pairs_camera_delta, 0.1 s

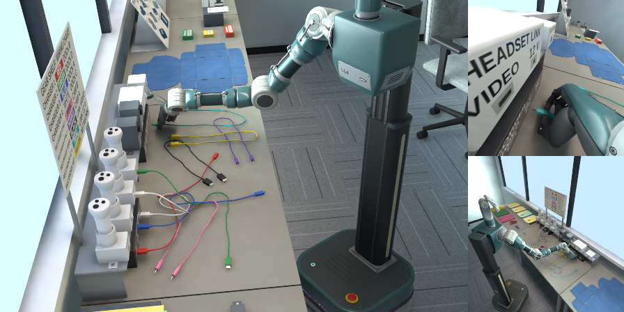R -298 -118 2223, -39 76 52, -3 -57 82, 2, tips 19 34 106, 20 56 108, 6 45 63, -10 43 56, -22 42 51. Base. Camera 1168, -5 -82 -57

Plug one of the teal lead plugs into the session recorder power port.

position x=-8 y=+1 z=-1 rotation rx=-0.1 ry=-0.4 rz=-0.3 grip=-2 thumb thumb_x=+1 thumb_y=+9 thumb_z=-4 index index_x=+1 index_y=-7 index_z=-4 middle middle_x=+0 middle_y=-1 middle_z=+0 ring ring_x=+0 ring_y=-1 ring_z=+0 little little_x=+1 little_y=-1 little_z=+1 | base forward=+0 left=+0 turn_left=+0.0
